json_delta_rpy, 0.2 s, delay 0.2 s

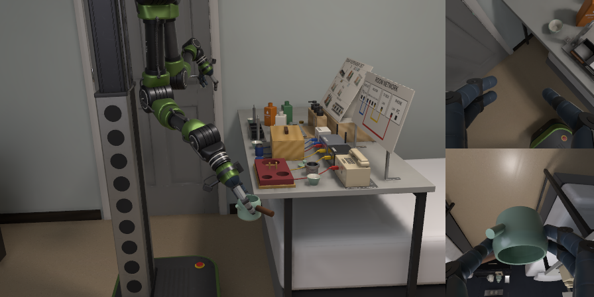R 324 -509 94, 48 6 -87, -13 99 0, 63, tips 0 -40 145, 12 39 147, -12 40 146. L 258 644 257, 17 43 -89, 68 -71 -22, 62, tips 0 40 145, 12 -39 147, -12 -39 147. Base. Camera 201 -1681 654, 5 95 -31, 100 -6 -4

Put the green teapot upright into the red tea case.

{"right": {"grip": 0.38}, "base": {"forward": 15.0, "left": 51.9, "turn_left": -5.4}}
